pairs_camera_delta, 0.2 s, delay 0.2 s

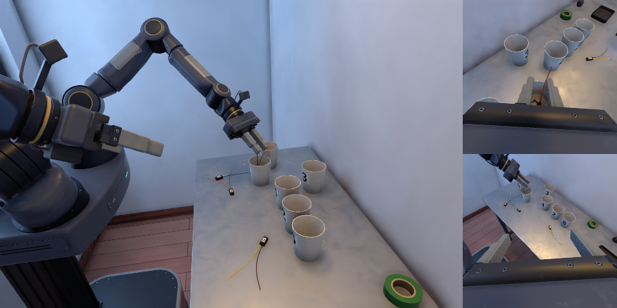R -160 -11 443, 61 24 76, 77 5 -64, 110. L 89 -19 849, 59 76 -25, -72 37 -58, 22. Camera 511, -9 -88 -46

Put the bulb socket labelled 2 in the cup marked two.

R: position x=+0 y=+0 z=+0 | L: position x=-2 y=-1 z=-1 rotation rx=+0.5 ry=-0.5 rz=+0.4 grip=+8
